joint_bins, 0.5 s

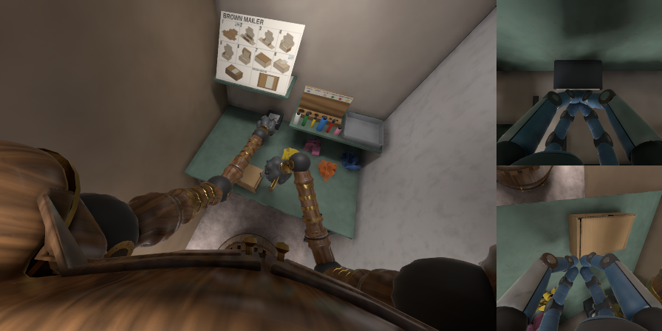R joints -70 -7 48 122 20 -95 2, 519 -20 155, 22 37 -90, 85 38 37, 12, tips 0 -16 179, 16 0 179, 0 16 179, -16 0 179. L joints -16 29 -1 53 -13 -20 -30, 955 9 100, 87 -17 -47, -19 76 -62, 4, tips 0 11 178, 10 0 178, -1 -12 178, -11 -1 177. Torso joints 530. Base. Head 10 60. Camera 102 11 957, 49 9 -87, 18 -98 0

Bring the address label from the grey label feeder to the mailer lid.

128 128 128 128 128 128 128 16 128 128 128 128 128 128 128 128 128 128 128 128 131 116 123 165 138 103 120 0 128 129 128 130 128 129 128 126 129 126 128 129 128 128 128 128 128 128
